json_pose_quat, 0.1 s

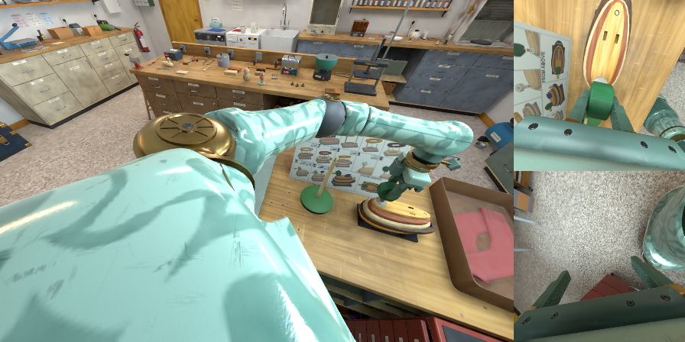R 16 -340 734, -37 -26 -89, 9 94 -31, 110. L 580 220 1023, -2 0 -100, -65 -76 1, 36. Base. Head 69 48. Camera 62 74 1482, 24 62 -75, 93 -36 0
{"right": {"position": [0.016, -0.340, 0.734], "rotation": [0.180, -0.075, -0.970, 0.148], "gripper": 0.110}, "left": {"position": [0.580, 0.220, 1.023], "rotation": [0.003, 0.939, -0.344, -0.008], "gripper": 0.036}, "base": [0.000, 0.000, 0.000], "head": [1.207, 0.845]}

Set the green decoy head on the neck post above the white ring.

{"right": {"position": [0.016, -0.340, 0.735]}, "left": {"position": [0.580, 0.219, 1.020], "rotation": [0.002, 0.939, -0.344, -0.007], "gripper": 0.025}}
